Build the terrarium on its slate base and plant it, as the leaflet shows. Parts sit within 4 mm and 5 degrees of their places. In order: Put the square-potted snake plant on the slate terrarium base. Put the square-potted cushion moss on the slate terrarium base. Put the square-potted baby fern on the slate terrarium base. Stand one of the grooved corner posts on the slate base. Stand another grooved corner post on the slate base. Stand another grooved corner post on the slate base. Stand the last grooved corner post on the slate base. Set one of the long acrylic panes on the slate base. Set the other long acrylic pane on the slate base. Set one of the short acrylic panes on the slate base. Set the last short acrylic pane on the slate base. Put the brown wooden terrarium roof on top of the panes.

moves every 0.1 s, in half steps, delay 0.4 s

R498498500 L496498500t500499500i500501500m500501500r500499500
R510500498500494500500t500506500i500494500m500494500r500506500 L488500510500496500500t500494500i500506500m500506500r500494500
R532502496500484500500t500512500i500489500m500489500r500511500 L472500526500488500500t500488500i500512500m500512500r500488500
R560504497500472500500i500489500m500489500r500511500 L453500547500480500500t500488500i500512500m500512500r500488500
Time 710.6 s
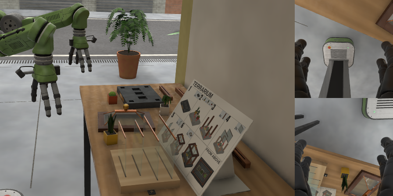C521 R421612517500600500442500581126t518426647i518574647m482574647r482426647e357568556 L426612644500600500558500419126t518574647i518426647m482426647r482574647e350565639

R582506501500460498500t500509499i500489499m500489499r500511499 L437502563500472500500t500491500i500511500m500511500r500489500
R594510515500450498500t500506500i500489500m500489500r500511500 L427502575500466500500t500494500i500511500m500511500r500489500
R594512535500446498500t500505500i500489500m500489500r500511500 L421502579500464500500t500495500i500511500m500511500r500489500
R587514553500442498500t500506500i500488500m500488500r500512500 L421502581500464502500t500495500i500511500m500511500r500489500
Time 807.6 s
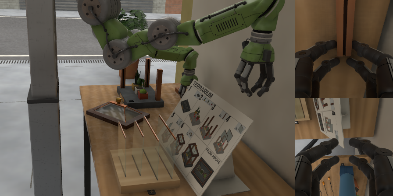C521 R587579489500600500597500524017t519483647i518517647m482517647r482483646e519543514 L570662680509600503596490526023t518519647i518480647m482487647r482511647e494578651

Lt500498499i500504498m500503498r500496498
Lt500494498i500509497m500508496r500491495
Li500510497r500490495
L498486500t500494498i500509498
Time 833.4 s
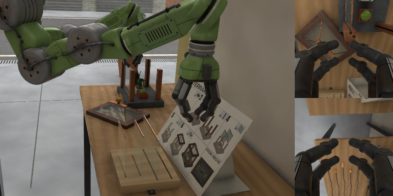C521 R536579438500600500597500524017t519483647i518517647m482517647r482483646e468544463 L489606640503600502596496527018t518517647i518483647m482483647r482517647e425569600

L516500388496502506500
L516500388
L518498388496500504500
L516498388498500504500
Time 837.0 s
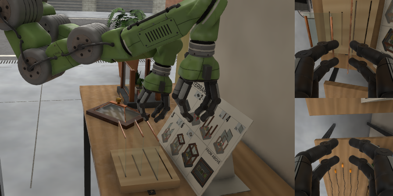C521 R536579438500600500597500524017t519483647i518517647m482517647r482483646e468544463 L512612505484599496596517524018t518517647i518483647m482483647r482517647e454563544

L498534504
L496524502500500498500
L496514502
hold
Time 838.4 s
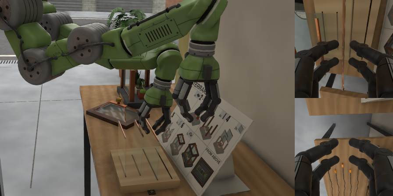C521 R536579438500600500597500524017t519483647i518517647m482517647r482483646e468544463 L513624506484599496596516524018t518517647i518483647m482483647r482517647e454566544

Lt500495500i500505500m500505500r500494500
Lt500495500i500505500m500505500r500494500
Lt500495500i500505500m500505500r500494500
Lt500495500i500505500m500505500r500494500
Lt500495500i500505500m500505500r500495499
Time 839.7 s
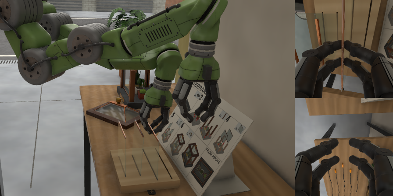C521 R537579438500600500597500524017t519483647i518517647m482517647r482483646e468544463 L513623506484599496596516524000t518505645i518493646m482493646r482505646e454566544

L509448562502496494500
L509470568502496494500
L507478558502498496500
L503486538
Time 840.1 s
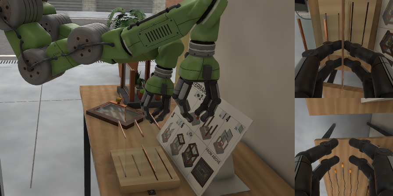C521 R536579437500600500597500524017t519483647i518517647m482517647r482483646e468544463 L514611509486599496596515525000t518505645i518493646m482493646r482505646e455563546

L500492518502500500500
hold
hold
hold
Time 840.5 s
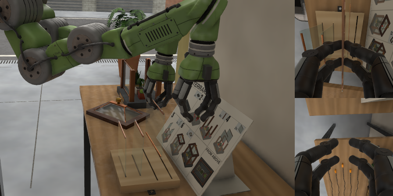C521 R536579438500600500597500524017t519483647i518517647m482517647r482483646e468544463 L516606520489599497596511527000t518505645i518493646m482493646r482505646e454563551

Le496480502
Le496480502
hold
hold
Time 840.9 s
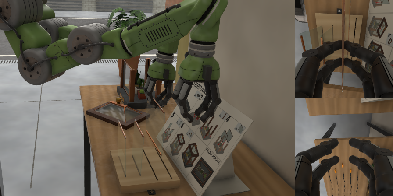C521 R536579437500600500597500524017t519483647i518517647m482517647r482483646e468544463 L516606520489599497596511527000t518505645i518493646m482493646r482505646e454563551

B500505500
B501514500
B502525500
B503534500
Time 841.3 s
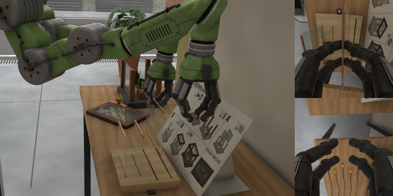C521 R536579438500600500597500524017t519483647i518517647m482517647r482483646e468544463 L516606521489599497596511527000t518505645i518493646m482493646r482505646e453561552

B504543500
B505552500
B505559500
B506564500
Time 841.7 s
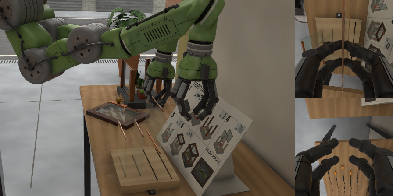C521 R535579445500600500597500524017t519483647i518517647m482517647r482483646e466544472 L515606528489599498596511527000t518505645i518493646m482493646r482505646e452561561

B506568500
B506570500
L496498502 B506572500
B506571500
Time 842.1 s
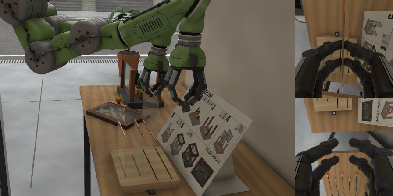C521 R531579470500600500597500524017t519483647i518517647m482517647r482483646e463544495 L511606553489599497596511527000t518505645i518493646m482493646r482505646e448561584

B506570500
B506566501
B506561500
B505554500
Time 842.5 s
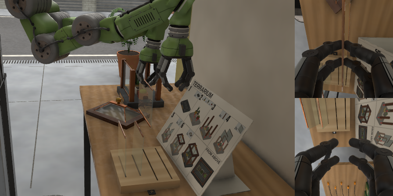C521 R526579499500600500597500524017t519483647i518517647m482517647r482483646e458544524 L506606582489599497596511527000t518505645i518493646m482493646r482505646e443561613

B504546500
B503538500
B502529500
B502519500
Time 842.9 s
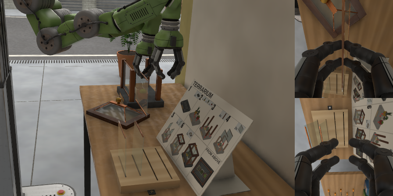C521 R522579525500600500597500524017t519483647i518517647m482517647r482483646e454544549 L502606608489599497596511527000t518505645i518493646m482493646r482505646e440561638

hold
hold
hold
hold
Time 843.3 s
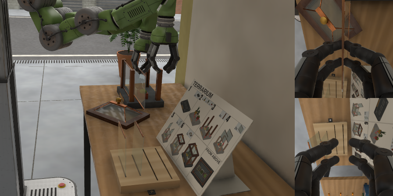C521 R520579538500600499597500524017t519483647i518517647m482517647r482483646e452544562 L500606621489599497596511527000t518505645i518493646m482493646r482505646e437561651

hold
hold
hold
hold
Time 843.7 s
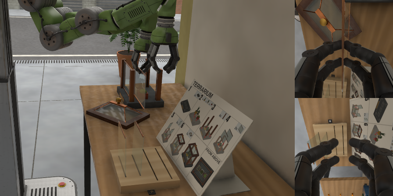C521 R521579536500600500597500524017t519483647i518517647m482517647r482483646e452544562 L501606619489599498596511527000t518505645i518493646m482493646r482505646e438561651

hold
hold
hold
L510480510
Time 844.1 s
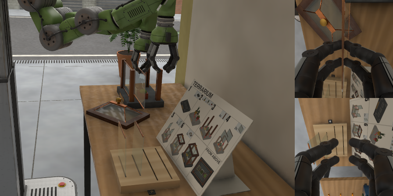C521 R520579538500600500597500524017t519483647i518517647m482517647r482483646e452544563 L500606621489599497596511527000t518505645i518493646m482493646r482505646e437561651

L526462522
L537444539
L541436555t500473482i500542466m500541467r500460469
L537430571500500498500
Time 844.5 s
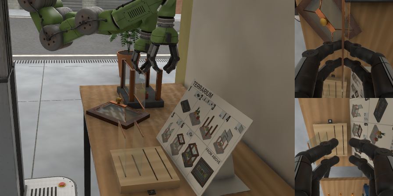C521 R521579537500600500597500524017t519483647i518517647m482517647r482483646e452544562 L501605620489599497596511527000t518505645i518493646m482493646r482505646e438560651

L527432582
L517436590
L515438594500498498500
L513440596
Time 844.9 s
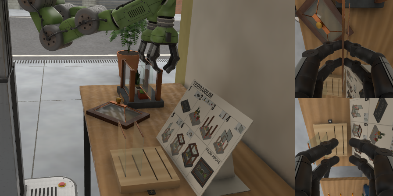C521 R521579537500600500597500524017t519483647i518517647m482517647r482483646e452544563 L510593631489599497596511527000t518505645i518493646m482493646r482505646e445548656

L511444596
L509448598
L509450600502500498500
L507454602
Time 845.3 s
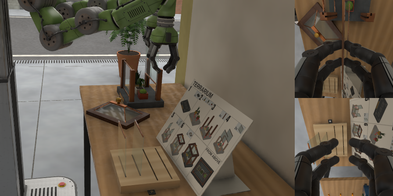C521 R520579537500600500597500524017t519483647i518517647m482517647r482483646e452544562 L514581649491599497596510528000t518505645i518493646m482493646r482505646e446538665

L503462604
L501474602
L499490594
L497514560
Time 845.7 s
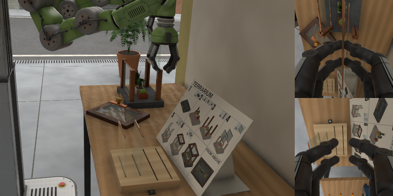C521 R521579537500600500597500524017t519483647i518517647m482517647r482483646e452544562 L517571670491600497596509528000t518505645i518493646m482493646r482505646e447528675

L496530526
L496524504
L496508500
hold
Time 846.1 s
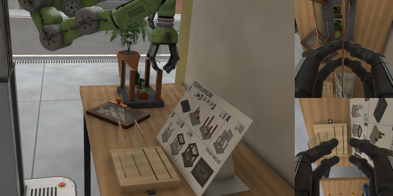C521 R520579537500600500597500524017t519483647i518517647m482517647r482483646e452544562 L518569688491600497596509528000t518505645i518493646m482493646r482505646e448525684

hold
hold
hold
hold
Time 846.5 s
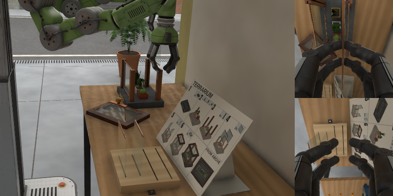C521 R521579537500600500597500524017t519483647i518517647m482517647r482483646e452544562 L518572688491600498596509528000t518505645i518493646m482493646r482505646e448528684

L494500502
hold
hold
hold
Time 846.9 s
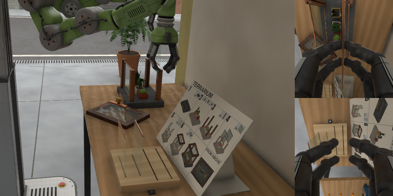C521 R520579537500600500597500524017t519483647i518517647m482517647r482483646e452544562 L518572688491600498596509528000t518505645i518493646m482493646r482505646e448528684

L496502500
L498508500
L498512500498500502500
L496512500
L496512502
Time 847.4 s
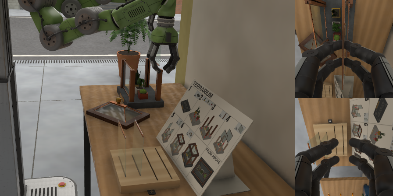C521 R520579537500600500597500524017t519483647i518517647m482517647r482483646e452544562 L518573688491600498596509528000t518505645i518493646m482493646r482505646e447529684

L496514502
hold
hold
hold
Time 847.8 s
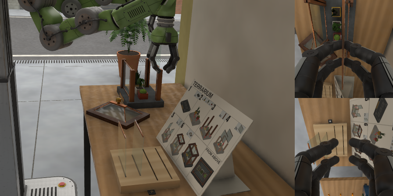C521 R521579537500600500597500524017t519483647i518517647m482517647r482483646e452544562 L518575688490599497596510528000t518505645i518493646m482493646r482505646e448531684

L494498502
hold
hold
L494522502
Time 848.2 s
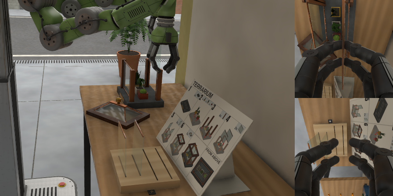C521 R520579537500600500597500524017t519483647i518517647m482517647r482483646e452544562 L518577688490599497596510528000t518505645i518493646m482493646r482505646e448532684

L494546502
L494566502
L496570502
L496578502
L496578502
L496576502
